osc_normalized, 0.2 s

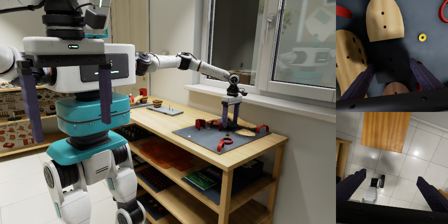R 460 -276 319, 0 0 -100, 0 -100 0, 128. L 304 703 48, 0 0 -100, -16 -99 0, 87. Base. Camera 883 -464 472, -65 71 -28, 73 68 1

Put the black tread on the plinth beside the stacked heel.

[0.000, 0.000, 0.000, 0.000, 0.000, 0.000, -1.00, -0.064, 0.019, 0.253, 0.002, -0.002, -0.040, -0.21, 0.000, 0.000, 0.000]
